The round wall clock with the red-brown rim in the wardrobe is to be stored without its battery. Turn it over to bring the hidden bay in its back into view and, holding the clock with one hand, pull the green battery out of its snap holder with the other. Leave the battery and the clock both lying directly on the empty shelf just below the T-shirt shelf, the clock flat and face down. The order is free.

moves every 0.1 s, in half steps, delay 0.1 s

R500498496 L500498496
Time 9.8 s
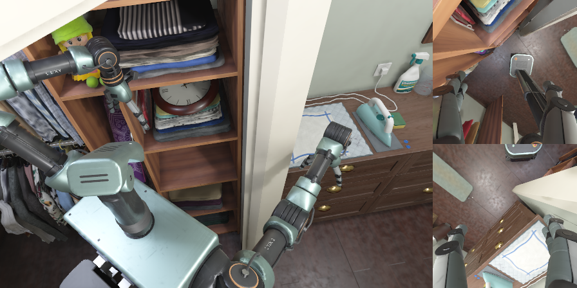C551 R589741402500600500419500559126t500425646i512574647m488574647e544705340 L423665414500600500581500441126t500575645i512426647m488426647e359602365

Lt500499500i500501500m500501500
L511500489496494494500t500491500i500509500m500509500
R498498498 L525504477491484485500t500488500i500512500m500512500
L546508467483472475500t500489500i500511500m500511500
L565510458476460467500t500491500i500511500m500511500
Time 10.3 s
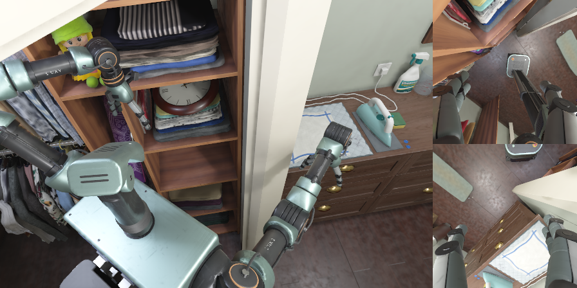C551 R589741402500600500419500559126t500425646i512574647m488574647e544705340 L427666411507600496585492448113t500566646i512436647m488436647e358603366

L577510452470454462500t500493500i500511500m500511500
L581508455466454462500t500494500i500511500m500511500
L583508459464454464500t500494500i500511500m500511500
L582508463460456466500t500494500i500511500m500511500
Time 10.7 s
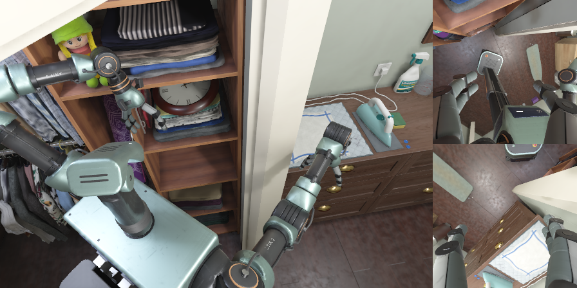C551 R589741402500600500419500559126t500425646i512574647m488574647e544705340 L441668403533593483591464477094t500558646i512447647m488447647e355606370

L580508467456458465500t500493500i500511500m500511500
L578510473454460465500t500492500i500505500m500505500
L573514478452464465500t500491500i500505500m500505500
L569518484448470463500t500491500i500504500m500504500
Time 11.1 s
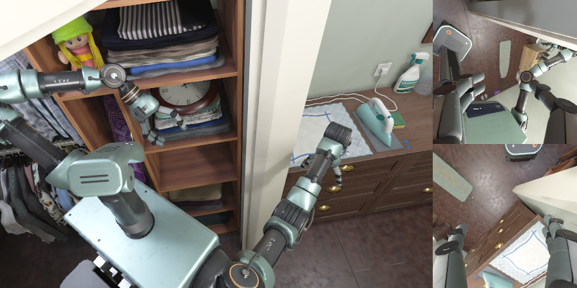C551 R589741402500600500419500559126t500425646i512574647m488574647e544705340 L461670396563571470577441524074t500549646i512458647m488458647e351618385

L559522489450476463500t500492500
L548526495454482465500t500494499i500508499m500508499
L536526498460486470500i500501500m500501500e492658566
L526524498465490474500e495662544
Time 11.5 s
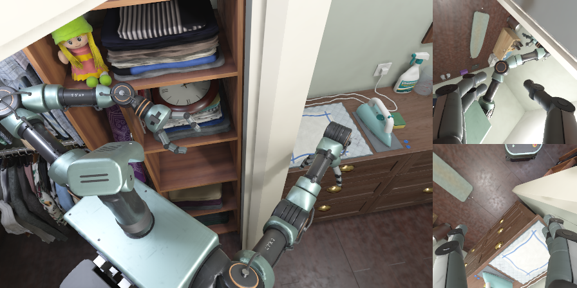C551 R589741402500600500419500559126t500425646i512574647m488574647e544705340 L472673395582544462558438554061t500541646i512462647m488462647e347640400

L518520495473494476500e501632524
L512518495477494479500e502582508
L508518494479494481500e500530502
L506516498481492483500e498514498
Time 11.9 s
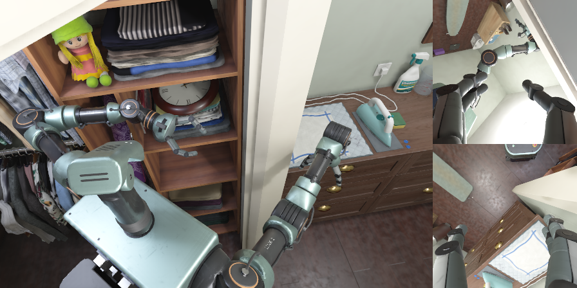C551 R589741402500600500419500559126t500425646i512574647m488574647e544705340 L478678395589519460544443570059t500539645i512462647m488462647e347667406

L504516502483490485500e496544494
L502516502483492485500e497610478
L502518504475488482500e502644460
L502524508467484478500
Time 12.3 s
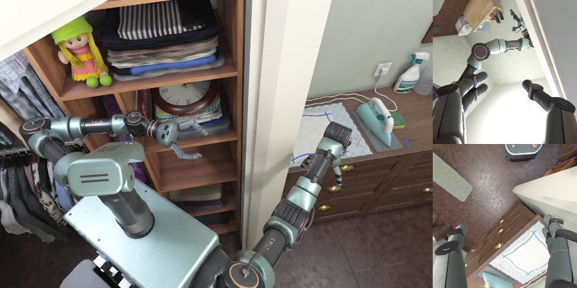C551 R589741402500600500419500559126t500425646i512574647m488574647e544705340 L479681396593503464533449580059t500539645i512462647m488462647e346679404

L501526512459480478500
L499528520451476477500
L496526528445472477500
L494526534441470478500
